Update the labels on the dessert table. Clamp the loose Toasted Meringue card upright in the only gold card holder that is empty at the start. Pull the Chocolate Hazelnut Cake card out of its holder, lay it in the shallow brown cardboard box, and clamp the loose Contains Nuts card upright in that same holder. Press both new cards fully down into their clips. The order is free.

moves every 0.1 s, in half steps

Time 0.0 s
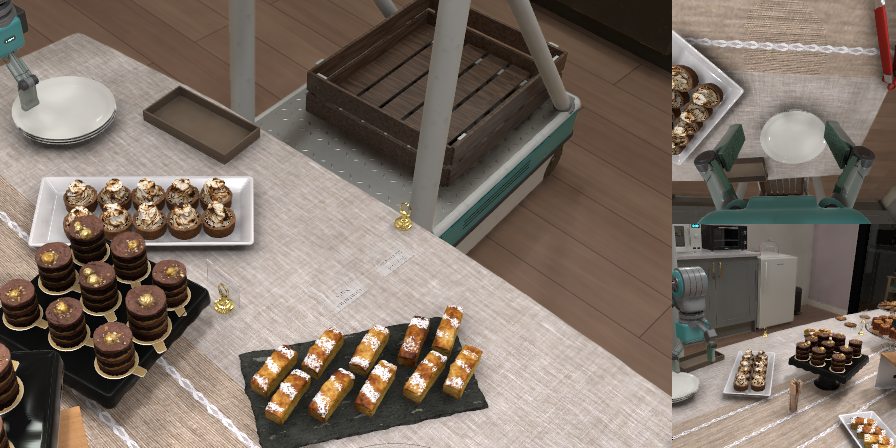C544 R395738553500600500423500563096

R499504497500500500460
R516504495494500504460
R546504487486500512460
R575504482477502518500
R597504479472502522460
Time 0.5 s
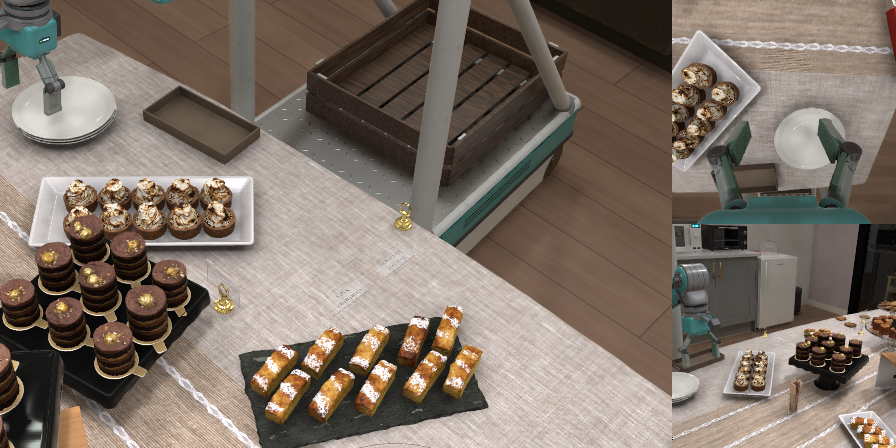C544 R405738551491599490423500564083

R610506477470502522460
R617506475469502517460
R619506475470504514475
R619508477472504510500
R619510477473504506500
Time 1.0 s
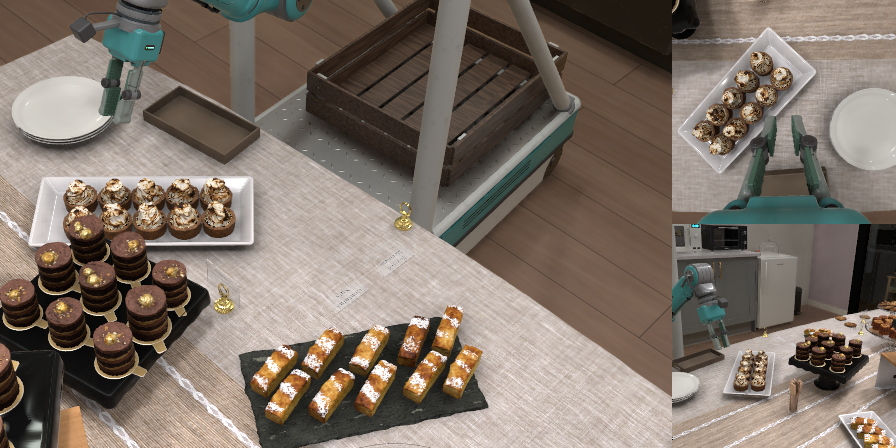C544 R440738545474588461425507566019

R619510477476504503500
R619510477479504500500
R618512479482504496500
R618512479487504496500
R619512477491506495500
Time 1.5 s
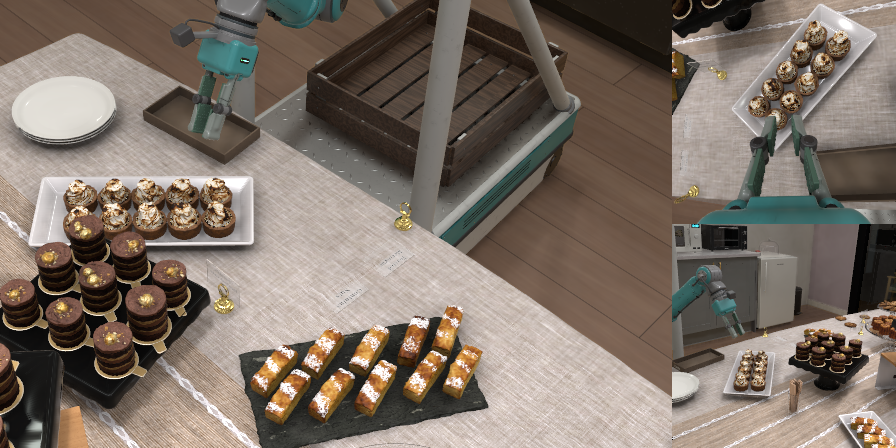C544 R473740539472581448428518567019

R619514477496506492500
R617514476501504492500
R617514475507504492500
R618514473513504492500
R612514473517504493500
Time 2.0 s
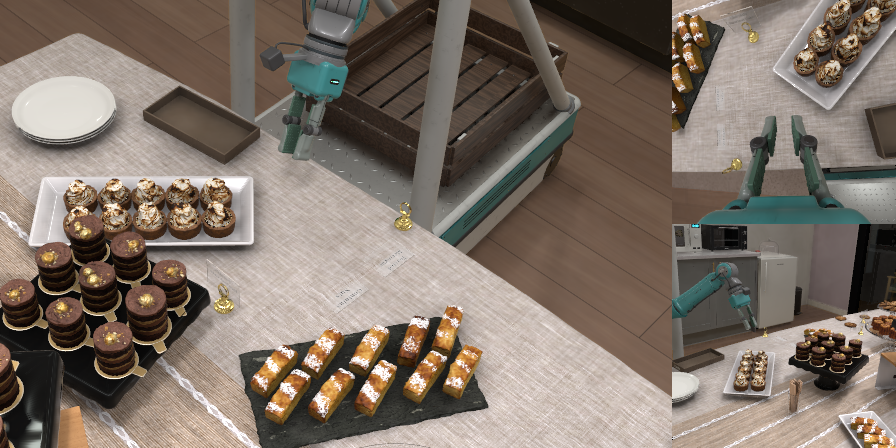C544 R506743533475585454433519572019

R605514475523504495500
R593514477524502497500
R578510479526500498500
R562508482523500499500
R547508484521500500500
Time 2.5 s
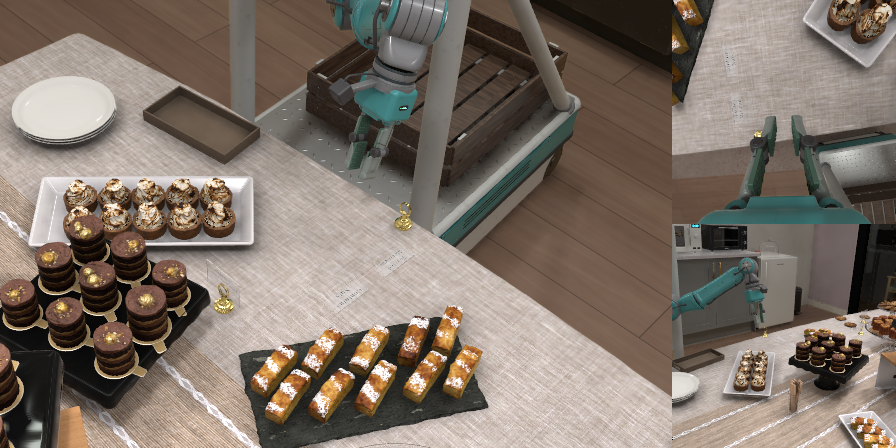C544 R529745527475593474435503576019

R531508489515500499500
hold
hold
hold
hold
hold
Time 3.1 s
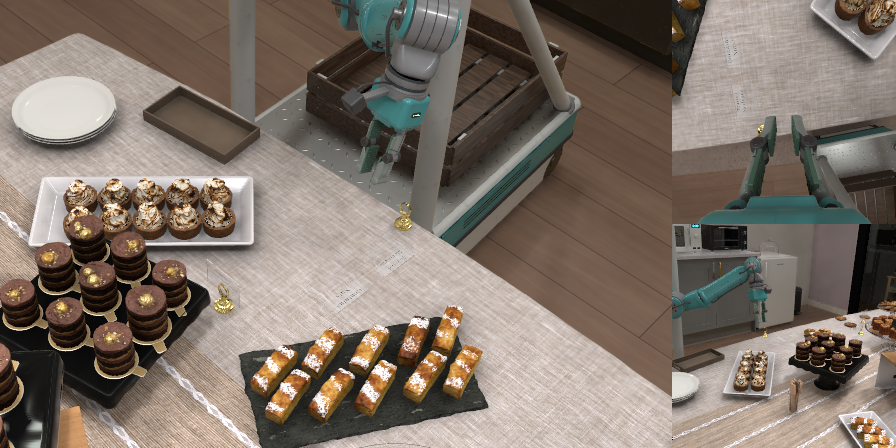C544 R531746526475595479435500576019

R494506498
hold
hold
hold
R504516476500508500500
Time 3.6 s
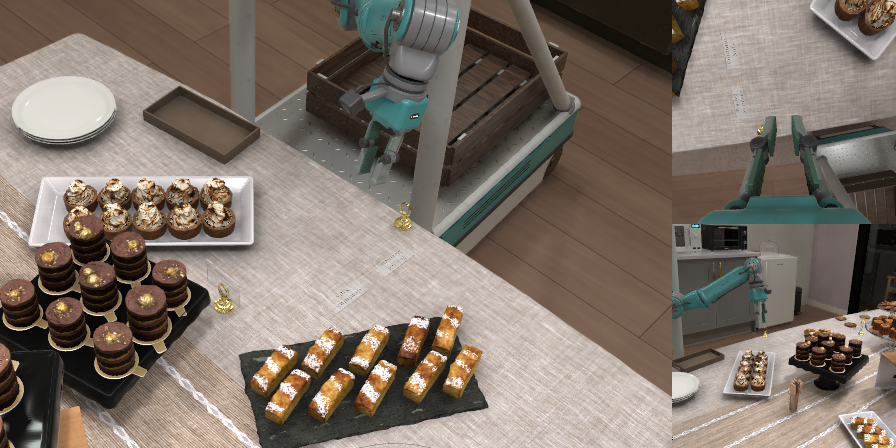C544 R531746526475595479435500576019

R510530451499518502500
R514540435499528502500
R518546430497536501500
R516550438497534501500
R511550451497528501500
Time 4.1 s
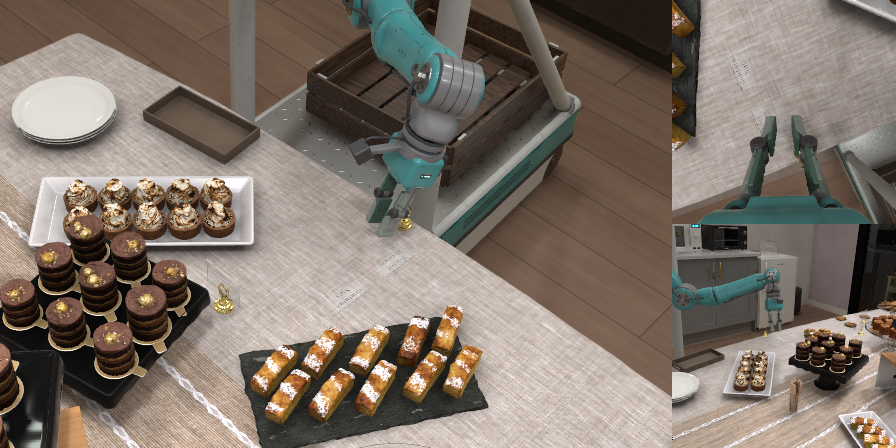C544 R535758509468594487459499591019

R506546468498518499500
R503538484498510499500
R501522492
hold
R498504499
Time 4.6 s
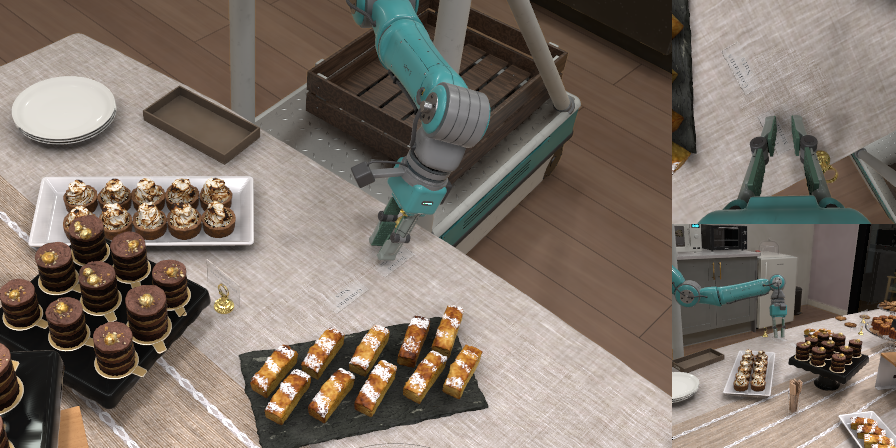C544 R536764506467594488465500594019

hold
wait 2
R499502497
R499500497
hold
hold
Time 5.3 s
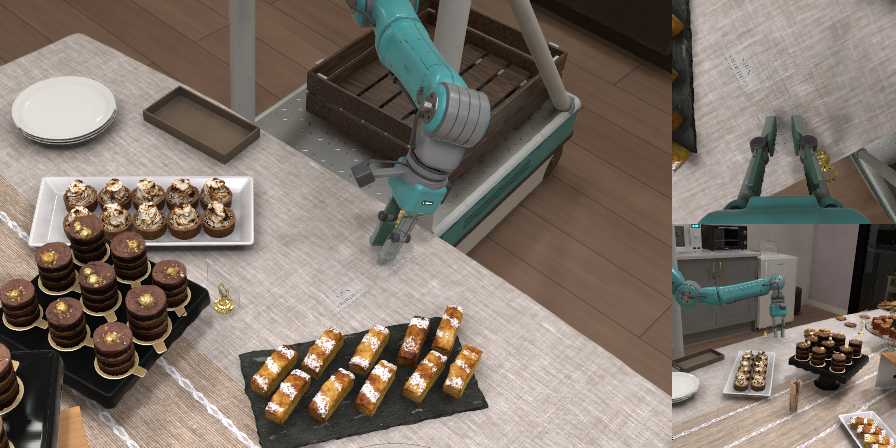C544 R536764506468594488465500594019

hold
R498506499
R497510501
R497514501
R498514499
R498514499
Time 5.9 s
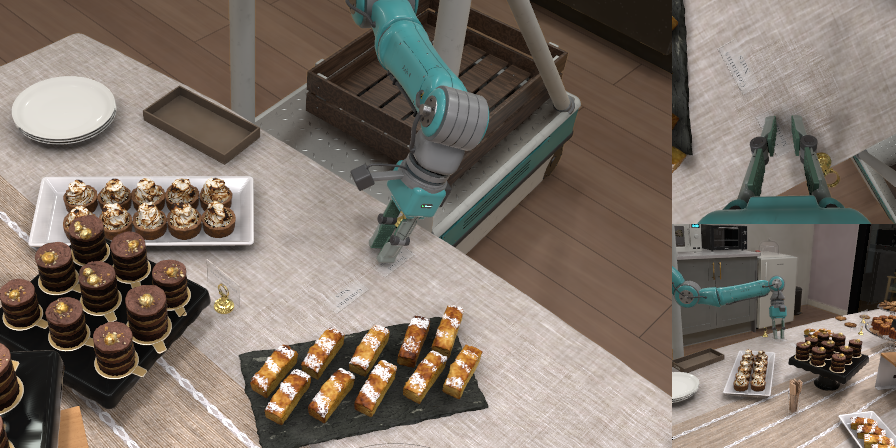C544 R536766506468594488465500594019

R498514499
R498502499
hold
hold
R498504499
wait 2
R498506499
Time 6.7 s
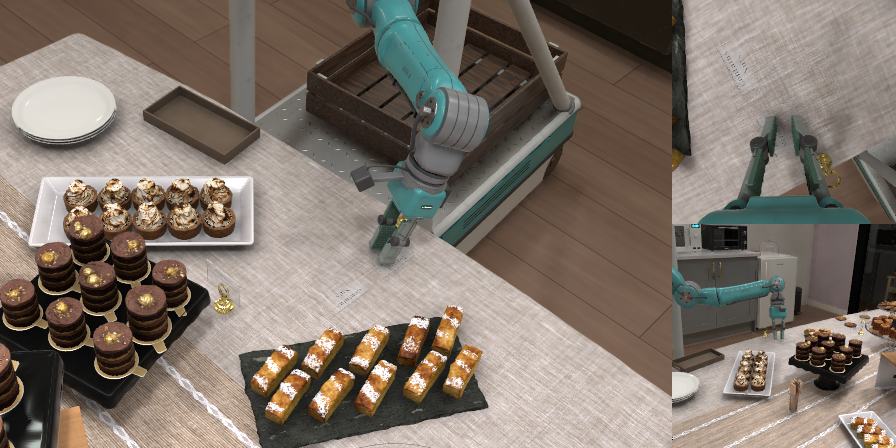C544 R536766506468594488465500594019

R496506501501496498500
R484506510500480500500
R471506518499464502500
R463508524499456502500
R462508526500454500500
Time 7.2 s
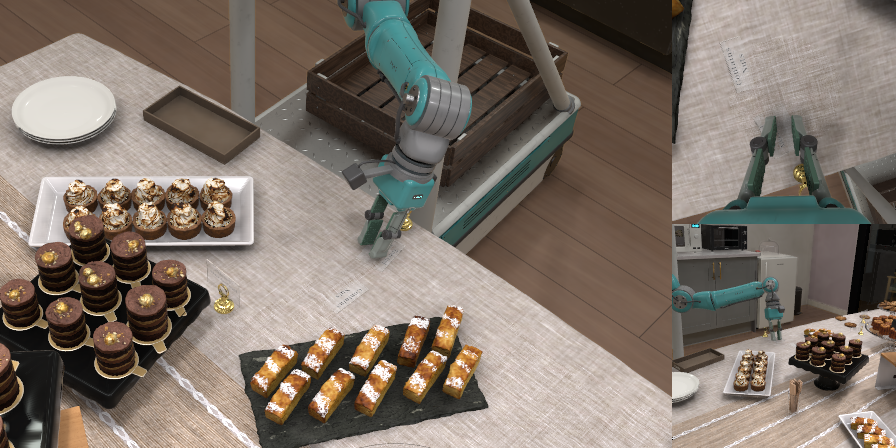C544 R532766510471594480445500583020

R464508528500454500500
R466508527499454502500
R466508527499454502500
R468508528499454502500
R469506530499456502500
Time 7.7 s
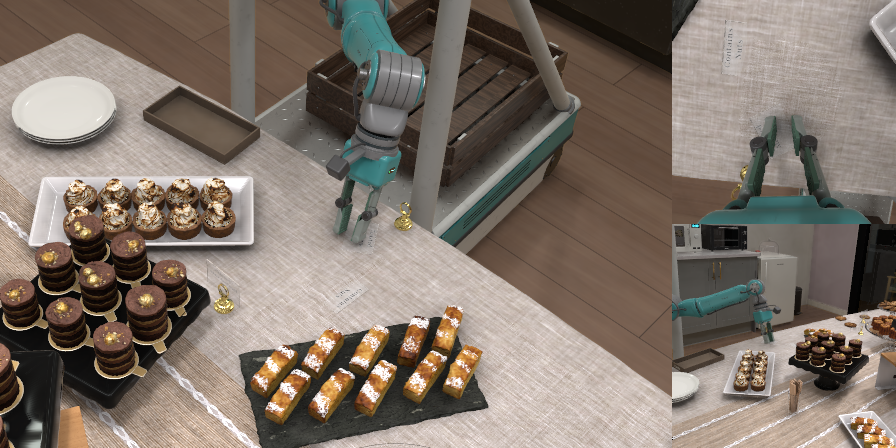C544 R524766517481593469415501552020

R471506531499456502500
R471508531499454502500
R473508531500454500500
R476508534500454500500
R476508534499454502500
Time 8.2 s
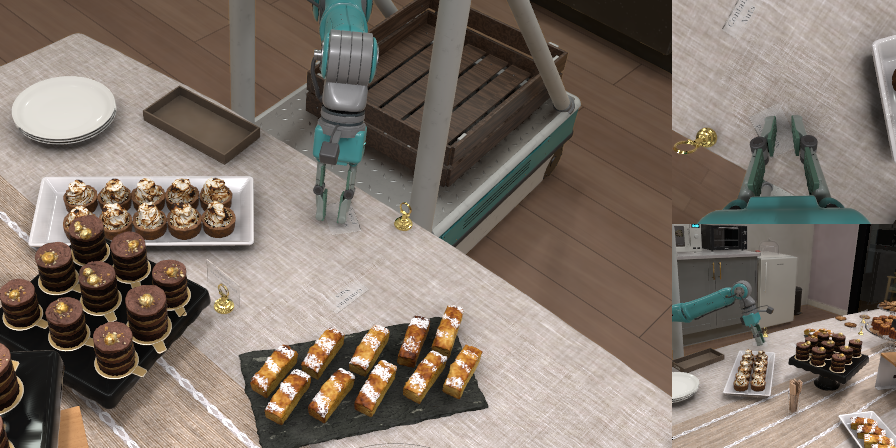C544 R517766526496592462401501512020

R478508535499454502500
R480508536500454500500
R480508536502454501500
R480508536500454500500
R484508537500454500500
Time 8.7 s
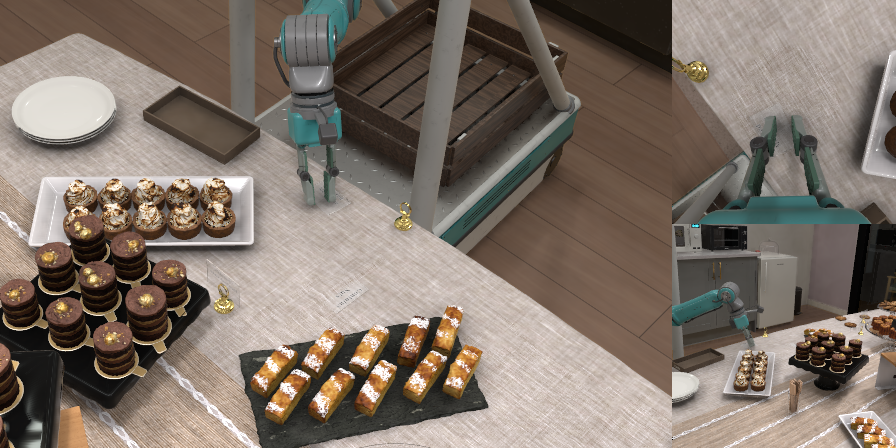C544 R512766535512592462405500469019

R485508539500454500500
R485508541500454500500
R485508539500454500500
R487508540500454500500
R490508539500458500500
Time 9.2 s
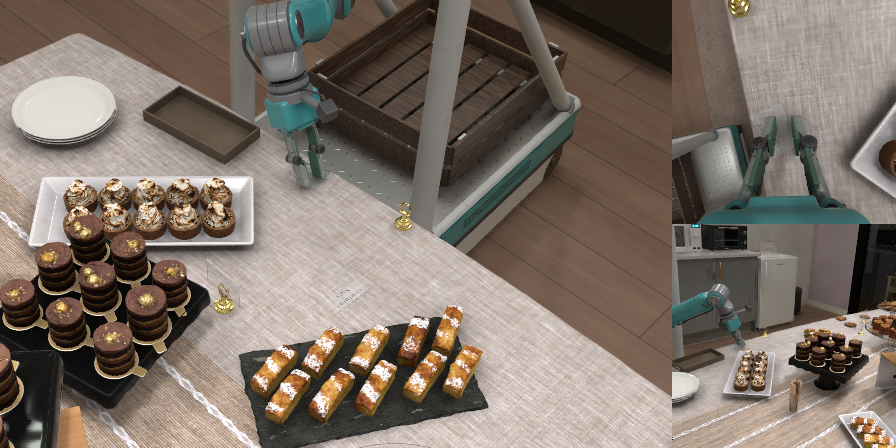C544 R509766545526591469424500436019

R495508523502474501500
R498508508
hold
hold
hold
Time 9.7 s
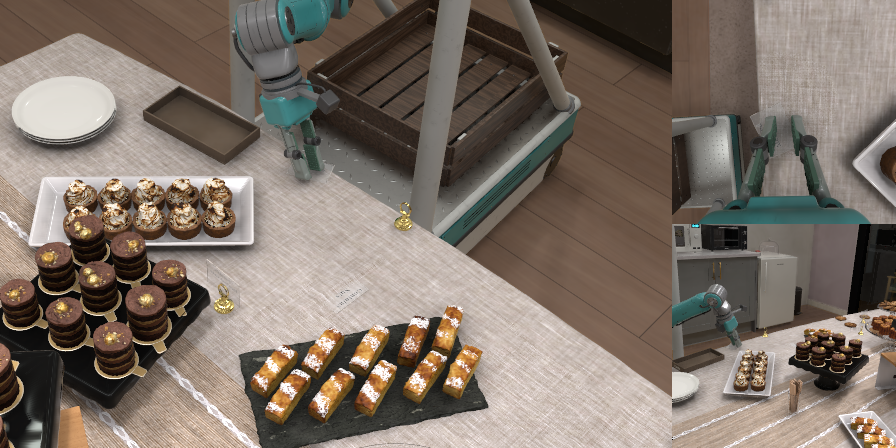C544 R508766549531591473435500424019

R504508506500494500500
R509508511500488500500
R511508512502488501500
R510508507502488501500
R507508504
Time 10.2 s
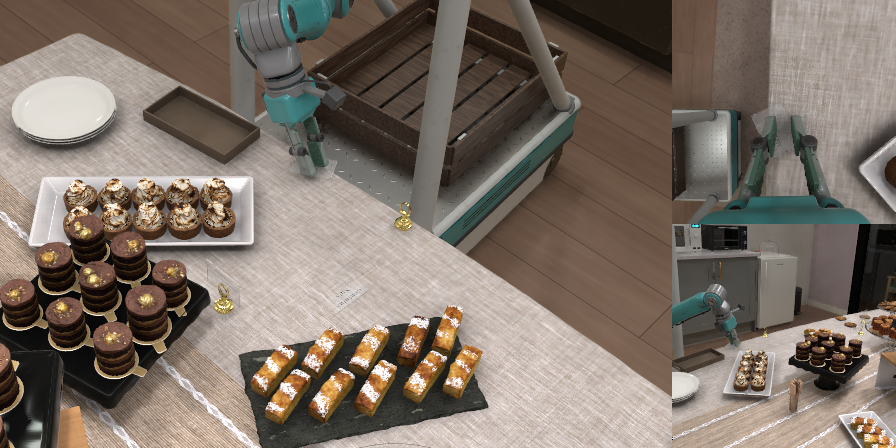C544 R510766552532591476442499419019

R504508501501498498500
hold
hold
R502508501
R503506503
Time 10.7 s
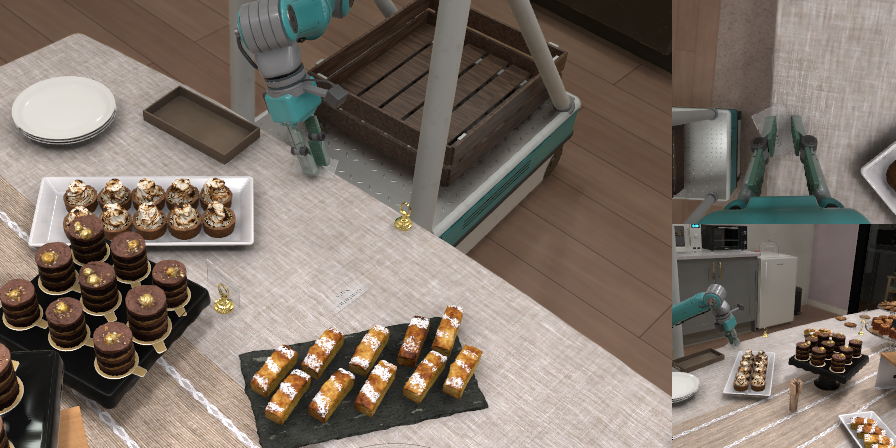C544 R511766552533591476443499418019

R503502503
R502498501
hold
R499500497
hold
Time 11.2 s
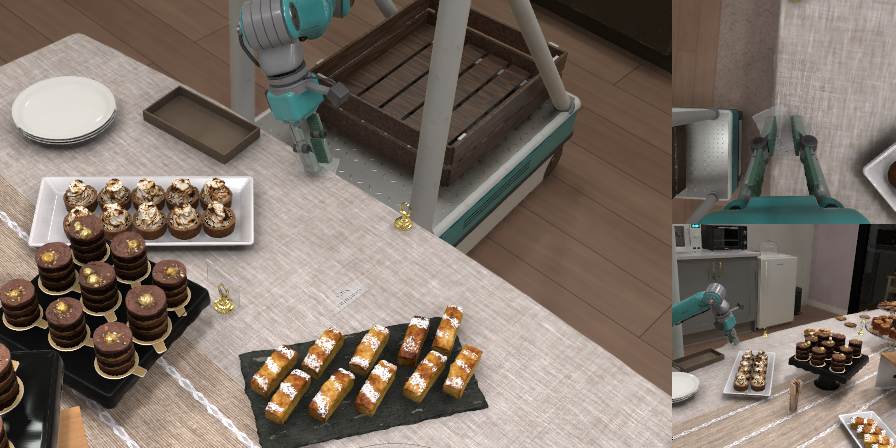C544 R511765553533591476443500418019

hold
R499498497
R498492499502504501500
R501486503508524502500
R504484508513548506500
R503490509515560507500
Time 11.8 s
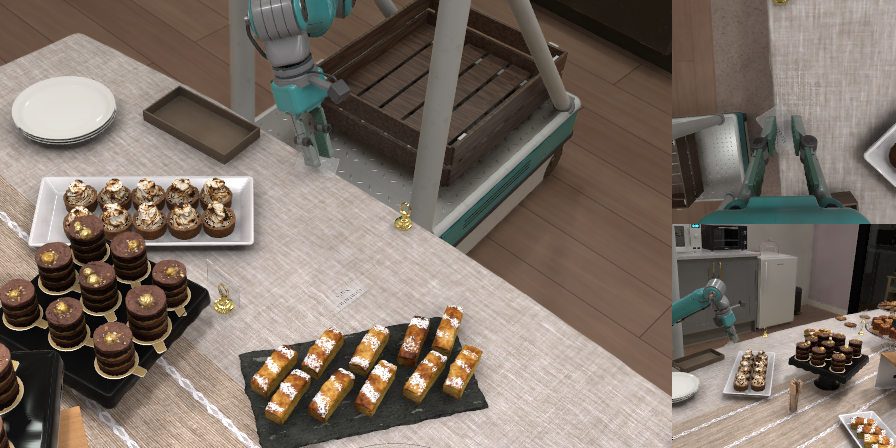C544 R512762553529593476433502426019

R506496508513564506500
R506502508508564507500
R505504510504564508500
R503504509501566509500
R504504508498566508500
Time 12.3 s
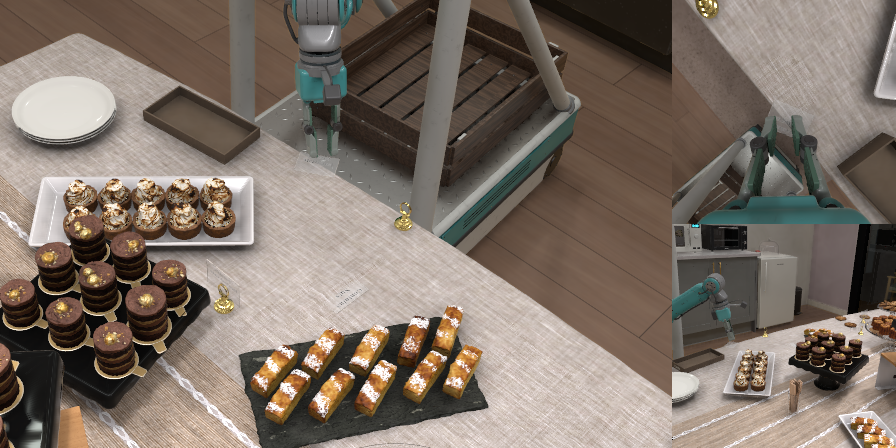C544 R514761556504596472401499484019

R505506510494564506500
R505506510491564508500
R504506508487564508500
R505508510481562507517
R505508510477562505500
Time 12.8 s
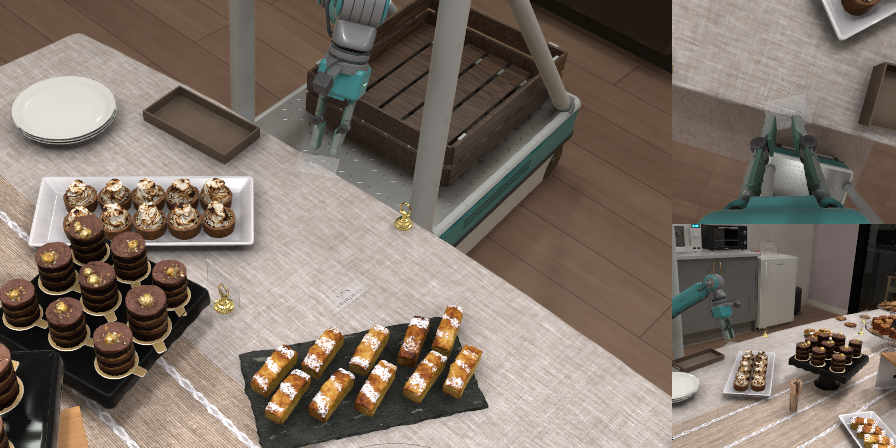C544 R515762559479592467410495544019

R503508509473560504500
R504508508469558505500
R506508508465554504500
R506508508460552502500
R506508508456550501500
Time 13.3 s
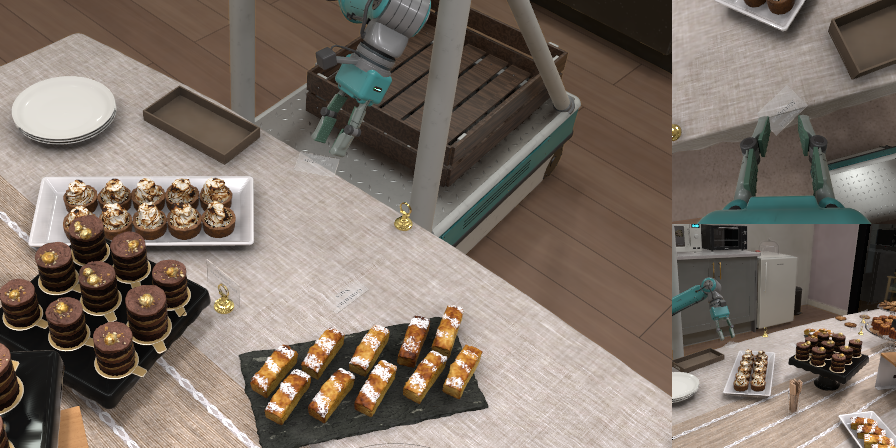C544 R517763562455579458446513583036

R506510508453544497500
R504510508449540496500
R504510508446538493500
R506510508444532491500
R504510506440526489500
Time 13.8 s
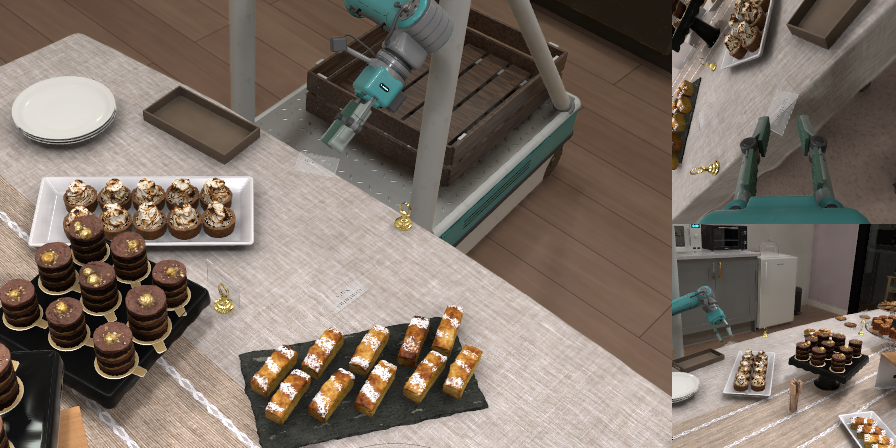C544 R519764564441560446477552583036

R504512506439522487500
R503512503438516482500
R498512499439512481500
R495514496443506480500
R496514492452500480500
